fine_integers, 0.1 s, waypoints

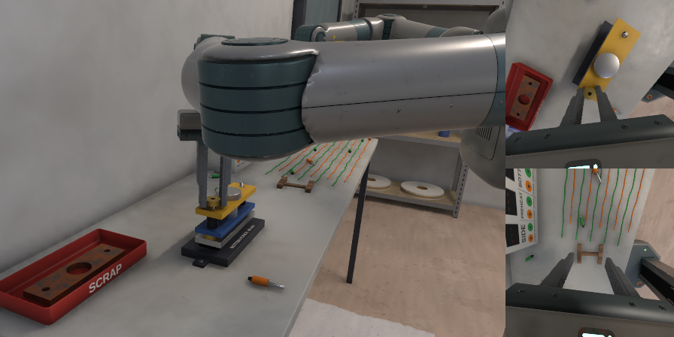R 482 -374 967, 0 0 -100, -99 16 0, 72. L 593 123 916, 0 0 -100, -87 -49 0, 27. Base. Camera 381 786 1194, 20 -94 -29, -97 -22 6
48247,-37359,96743,20392,-23885,-18,7174,59321,12298,91640,-27100,15847,-7,2695,0,0,0

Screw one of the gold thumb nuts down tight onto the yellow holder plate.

48207,-37315,96746,20360,-23875,23,7174,59321,12298,91640,-15037,27573,-5,1697,44,3,-1
